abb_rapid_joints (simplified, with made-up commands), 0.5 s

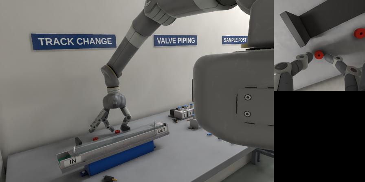R joints 43 76 27 58 -50 62 -66, 668 -351 33, 0 0 -100, 81 58 0, 29, tips 0 -29 175, 30 121 160, 0 24 177, -30 124 158. Torso joints 899. Base. Camera 111 346 361, 51 -84 -17, -86 -51 -7
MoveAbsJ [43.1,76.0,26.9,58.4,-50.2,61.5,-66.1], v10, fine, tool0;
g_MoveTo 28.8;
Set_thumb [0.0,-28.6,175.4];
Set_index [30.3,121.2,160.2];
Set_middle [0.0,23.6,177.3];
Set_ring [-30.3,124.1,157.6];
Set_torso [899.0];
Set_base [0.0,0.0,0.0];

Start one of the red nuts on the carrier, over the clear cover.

MoveAbsJ [42.8,77.3,26.6,57.4,-50.2,60.9,-66.0], v20, fine, tool0;
g_MoveTo 5.9;
Set_thumb [0.0,-21.5,176.3];
Set_index [30.3,124.5,156.9];
Set_middle [0.0,18.2,178.5];
Set_ring [-30.3,124.4,156.3];
